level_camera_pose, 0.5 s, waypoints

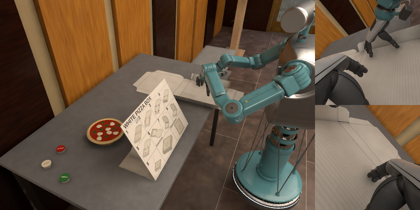R 326 870 1424, -3 100 1, -97 -3 25, 96, tips 15 -13 123, 22 106 124, 4 106 125. L 276 784 1232, 13 99 3, 24 0 -97, 96, tips 14 12 123, 21 -105 124, 4 -106 125. Base. Camera 885, -1 59 81, 100 2 0
R581718606497600501403497525096t500500500i500500500m500500500 L569696558513599503524500403096t500500500i500500500m500500500 B500500500

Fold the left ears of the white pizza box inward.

R582720606500600500403500525096t501503501m501503501 L539696553514599490554484417096i499500500m500501501
